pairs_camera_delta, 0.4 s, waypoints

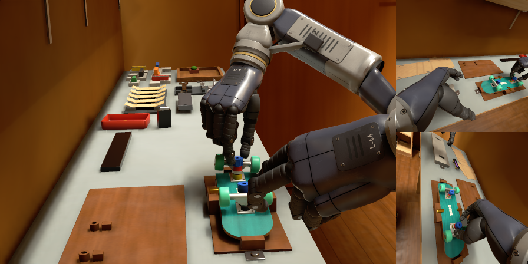R 63 34 903, 3 97 26, -60 22 -77, 13, tips 15 27 125, 15 67 126, 7 44 74, -10 40 66, -21 39 59. L 117 62 575, -1 50 86, 100 -4 3, 92, tips 15 7 124, 24 -100 125, 7 -100 126, -10 -40 66, -22 -39 59. Base. Camera 331, -3 -97 -26

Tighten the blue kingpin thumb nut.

R: position x=-1 y=+0 z=+0 rotation rx=-0.7 ry=-18.4 rz=-5.1 thumb thumb_x=+0 thumb_y=+0 thumb_z=+0 index index_x=+0 index_y=-1 index_z=+0 middle middle_x=+0 middle_y=+0 middle_z=-1 ring ring_x=+0 ring_y=+0 ring_z=+0 little little_x=+0 little_y=+0 little_z=+0 | L: position x=+0 y=+0 z=+0 grip=+1 thumb thumb_x=+0 thumb_y=+0 thumb_z=+0 index index_x=+0 index_y=+0 index_z=+0 ring ring_x=+0 ring_y=+0 ring_z=+0 little little_x=+0 little_y=+0 little_z=+0 | base forward=+0 left=+0 turn_left=+0.0
